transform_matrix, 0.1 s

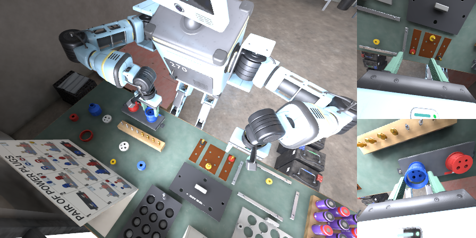R 346 -63 86, 0 0 -100, -1 -100 0, 57. L 378 360 174, -1 -1 -100, 1 -100 1, 68. Base. Camera 686 270 754, -47 -25 -85, -51 86 3
right matrix: 1.000 -0.011 0.000 0.346 -0.011 -1.000 0.001 -0.063 0.000 -0.001 -1.000 0.086; gripper: 0.057
left matrix: 1.000 0.006 -0.006 0.378 0.006 -1.000 -0.011 0.360 -0.006 0.011 -1.000 0.174; gripper: 0.068
base: 0.000 0.000 0.000

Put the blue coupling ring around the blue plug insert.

right matrix: 1.000 -0.010 0.001 0.345 -0.010 -1.000 0.002 -0.063 0.001 -0.002 -1.000 0.082; gripper: 0.047
left matrix: 1.000 0.006 -0.006 0.377 0.006 -1.000 -0.012 0.360 -0.006 0.012 -1.000 0.174
